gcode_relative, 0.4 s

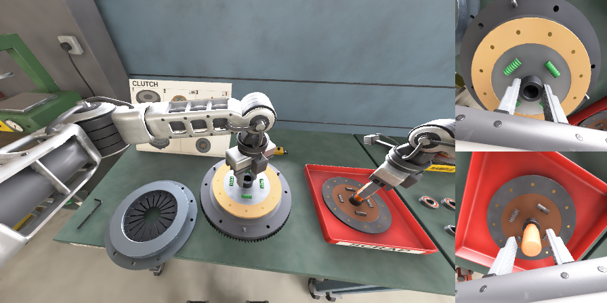R 366 -428 86, 0 1 -100, 55 -83 0, 50. L 372 -54 134, 0 0 -100, 49 -87 0, 36. Base. Head 0 45. Camera 122 0 494, 71 0 -71, 0 -100 0

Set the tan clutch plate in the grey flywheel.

T2 G91 G1 X-0.3 Y-0.3 Z-8.2 A0.0 B0.0 C0.0 S25.4
